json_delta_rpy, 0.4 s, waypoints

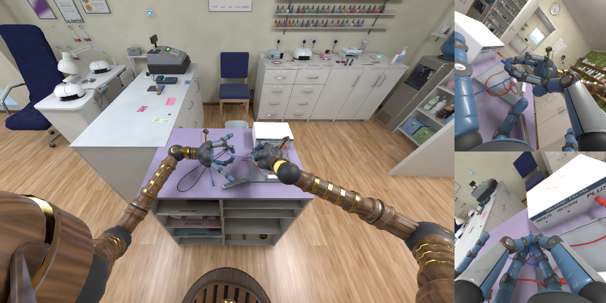R 729 -49 102, 83 34 -43, -36 -27 -90, 5, tips 0 -9 179, 11 0 179, 0 15 180, -13 0 179. L 638 70 130, 15 -99 -1, 0 -1 100, 20, tips 0 20 162, 146 0 158, 0 -20 163, -144 0 159. Base. Camera 115 14 701, 68 12 -72, 17 -98 0

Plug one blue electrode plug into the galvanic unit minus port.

{"right": {"position": {"x": -1.9, "y": -22.9, "z": -19.5}, "rotation": {"roll": -31.1, "pitch": -2.0, "yaw": 5.6}, "grip": 0.00, "thumb": {"thumb_x": 0.0, "thumb_y": 11.6, "thumb_z": -6.1}, "index": {"index_x": -15.4, "index_y": 0.0, "index_z": -8.8}, "middle": {"middle_x": 0.1, "middle_y": -19.0, "middle_z": -11.0}, "ring": {"ring_x": 15.0, "ring_y": 0.0, "ring_z": -9.0}}, "left": {"position": {"x": -4.7, "y": -9.9, "z": 0.0}, "rotation": {"roll": -0.5, "pitch": 0.0, "yaw": 0.0}, "thumb": {"thumb_x": 0.0, "thumb_y": 0.2, "thumb_z": 0.2}, "index": {"index_x": 0.6, "index_y": 0.0, "index_z": -0.1}, "middle": {"middle_x": 0.0, "middle_y": -0.2, "middle_z": -0.5}, "ring": {"ring_x": -2.1, "ring_y": 0.0, "ring_z": -2.0}}, "base": {"forward": -0.1, "left": 0.0, "turn_left": 0.0}}
